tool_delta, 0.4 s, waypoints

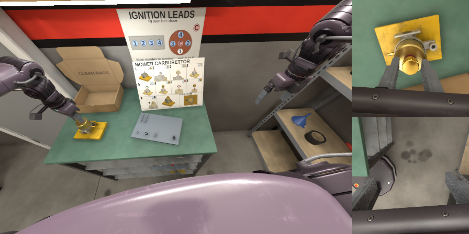R 404 365 343, 0 100 0, 98 0 18, 110. L -503 502 335, 0 100 0, -95 0 32, 34. Base. Camera 632, 0 82 57, 100 0 0

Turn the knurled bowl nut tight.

R500500500 L500500499500500398500 B500500500
